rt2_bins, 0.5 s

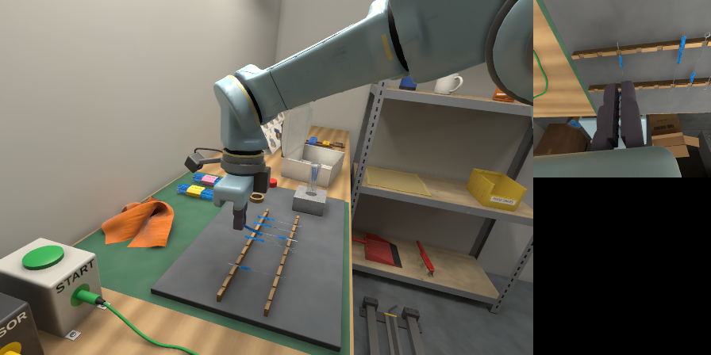R 574 -69 113, -4 6 -100, 7 -100 -6, 4. Base. Camera 451 318 364, 20 -90 -39, -96 -25 10

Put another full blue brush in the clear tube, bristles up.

0 102 65 179 140 58 141 255 128 128 128
